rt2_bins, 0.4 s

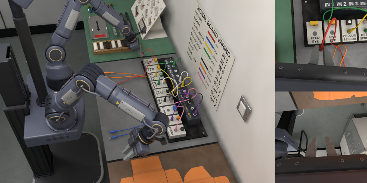R 328 -496 250, -57 0 -82, 1 -100 0, 22. L 566 271 126, 46 -8 -89, -14 -99 1, 11. Base. Camera 213 -1123 1328, 16 66 -73, 98 -21 3

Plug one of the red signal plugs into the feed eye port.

0 128 128 128 128 128 128 205 165 139 102 122 82 149 255 128 128 128
